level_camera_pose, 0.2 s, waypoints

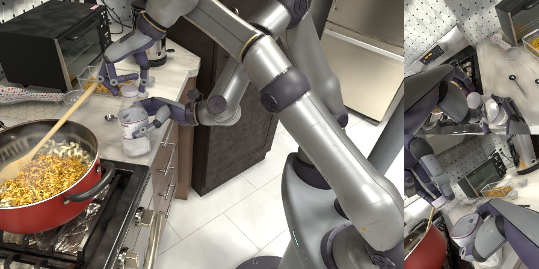R -157 491 622, -82 35 -46, -49 -1 87, 61, tips 17 13 137, 26 91 138, 5 91 138, -15 90 134. L -158 379 628, 3 100 -4, 99 -2 16, 45, tips 17 -21 137, 25 -82 138, 6 -83 138, -11 -31 88. Camera 579, 4 64 77, 100 -6 0
R461623406418535454451499587061t500500500i500500500m500500500r500500500 L460595407503600496599498516045t500500500i500500500m500500500r500500500

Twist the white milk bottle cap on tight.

R461623406418535454451499587046t501513499i501494500m499496499r499498500 Lt499501500i500501500
